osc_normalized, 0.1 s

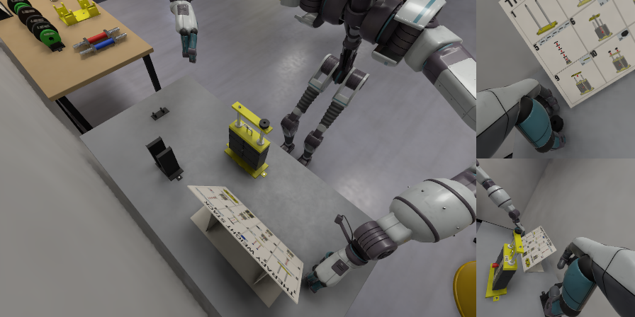R 701 -277 390, 20 23 -95, 60 74 31, 27, tips 24 26 134, 25 91 135, 9 55 93. L 842 490 20, -1 0 -100, -100 2 1, 50, tips 21 -22 153, 33 -93 154, 9 -93 154. Base. Camera 1088 296 881, -38 -33 -87, -70 72 3

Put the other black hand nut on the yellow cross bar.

[0.000, 0.000, 0.000, 0.000, 0.000, 0.000, 0.55, 0.000, 0.000, 0.000, 0.000, 0.000, 0.000, 0.000, 0.000, 0.000, 0.000, 0.000, 0.000, 0.000, 0.000, 0.000, 0.18, 0.000, -0.013, 0.000, -0.002, 0.008, -0.001, 0.000, 0.008, 0.000, 0.000, 0.000, 0.000]
